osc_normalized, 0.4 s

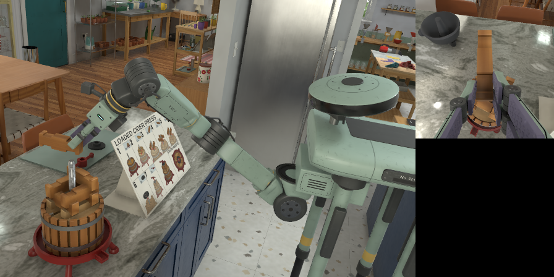R 805 336 387, 64 4 -76, 6 -100 0, 21. Base. Camera 354 1083 808, 15 -90 -41, -97 -22 13

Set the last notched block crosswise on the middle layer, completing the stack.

[-0.156, 0.301, -0.225, 0.011, 0.058, -0.421, 1.00, 0.000, 0.000, 0.000]
